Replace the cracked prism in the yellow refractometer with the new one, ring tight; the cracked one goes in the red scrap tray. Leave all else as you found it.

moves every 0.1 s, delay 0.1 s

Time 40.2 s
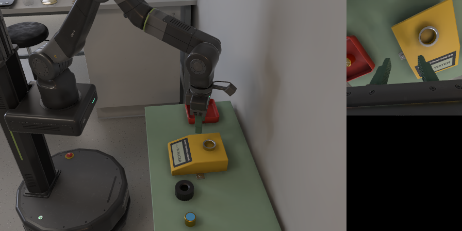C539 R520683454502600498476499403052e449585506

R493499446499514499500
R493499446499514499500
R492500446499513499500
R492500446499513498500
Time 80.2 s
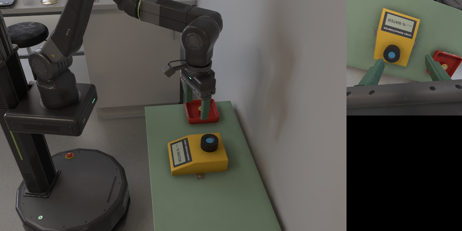C539 R516660448500600500454500589080e443582504

hold
hold
hold
hold
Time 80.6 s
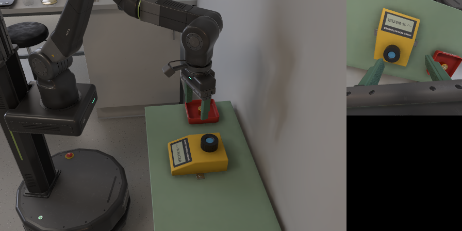C539 R516660448500600500454500589080e443582504

done
